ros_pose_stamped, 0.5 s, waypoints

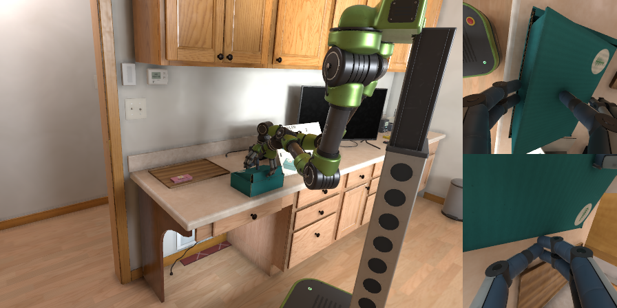R 599 -162 839, 22 63 -74, 1 76 65, 0, tips 0 -3 144, 12 5 146, -12 5 146. L 468 -90 872, 18 -7 -98, 97 -17 19, 54, tips 0 37 145, 12 -34 146, -12 -35 146. Base. Camera -102 1164 1413, 49 -81 -32, -84 -54 5
right_pose: {position: {x: 0.5989, y: -0.1625, z: 0.8393}, orientation: {x: 0.044, y: 0.933, z: 0.344, w: 0.100}}
right_gripper: {position: 0.0000}
right_thumb: {thumb_x: 0.0000, thumb_y: -0.0034, thumb_z: 0.1438}
right_index: {index_x: 0.0115, index_y: 0.0049, index_z: 0.1457}
right_middle: {middle_x: -0.0115, middle_y: 0.0046, middle_z: 0.1458}
left_pose: {position: {x: 0.4680, y: -0.0898, z: 0.8719}, orientation: {x: 0.764, y: 0.637, z: 0.048, w: 0.086}}
left_gripper: {position: 0.0545}
left_thumb: {thumb_x: 0.0000, thumb_y: 0.0369, thumb_z: 0.1452}
left_index: {index_x: 0.0115, index_y: -0.0342, index_z: 0.1462}
left_middle: {middle_x: -0.0115, middle_y: -0.0352, middle_z: 0.1462}
base: {forward: 0.0000, left: 0.0000, turn_left: 0.000}

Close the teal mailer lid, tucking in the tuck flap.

right_pose: {position: {x: 0.5988, y: -0.1623, z: 0.8395}, orientation: {x: 0.044, y: 0.933, z: 0.344, w: 0.099}}
right_thumb: {thumb_x: 0.0000, thumb_y: -0.0030, thumb_z: 0.1433}
right_index: {index_x: 0.0115, index_y: 0.0043, index_z: 0.1455}
right_middle: {middle_x: -0.0115, middle_y: 0.0040, middle_z: 0.1455}
left_pose: {position: {x: 0.4670, y: -0.0899, z: 0.8639}, orientation: {x: 0.761, y: 0.648, z: 0.013, w: 0.026}}
left_gripper: {position: 0.0652}
left_thumb: {thumb_x: 0.0000, thumb_y: 0.0420, thumb_z: 0.1453}
left_index: {index_x: 0.0115, index_y: -0.0402, index_z: 0.1467}
left_middle: {middle_x: -0.0115, middle_y: -0.0398, middle_z: 0.1471}
base: {forward: 0.0000, left: -0.0001, turn_left: 0.000}
